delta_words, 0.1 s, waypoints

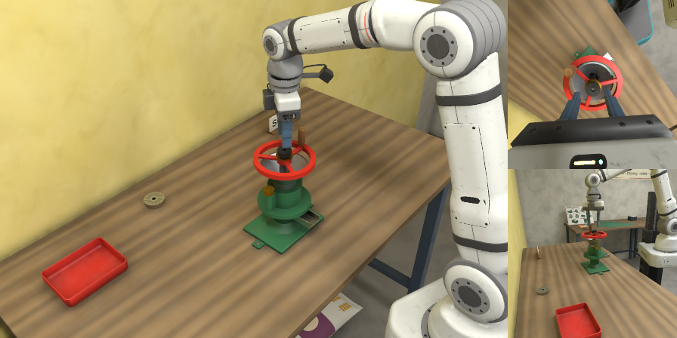R 48 618 938, 1 100 -1, 13 -1 -99, 44. Base. Camera 1709, -2 60 80, 100 3 0

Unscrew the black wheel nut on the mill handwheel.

R left 1 down 4 near 1 cw 17 B501500500
